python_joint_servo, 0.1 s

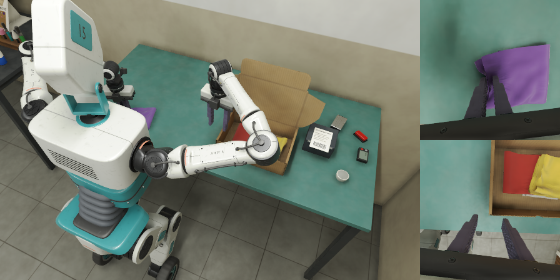R joints 135 66 -112 118 -66 99 -124, 357 -302 173, 0 0 -100, -10 -100 0, 52. L joints 105 48 -109 124 94 -75 -88, 371 168 14, 2 -6 -100, 31 -95 6, 13. Torso joints 258. Base. Camera -360 -579 1018, 58 25 -77, 40 -91 1
right.servo_j([2.352, 1.160, -1.955, 2.066, -1.147, 1.728, -2.163])
right.gripper.move(0.052)
left.servo_j([1.834, 0.838, -1.905, 2.163, 1.640, -1.302, -1.537])
left.gripper.move(0.013)
torso.move(0.258)
base.move(0.000, 0.000, 0.000)

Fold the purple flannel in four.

right.servo_j([2.352, 1.159, -1.955, 2.065, -1.147, 1.728, -2.164])
left.servo_j([1.830, 0.826, -1.903, 2.157, 1.639, -1.299, -1.531])
left.gripper.move(0.009)
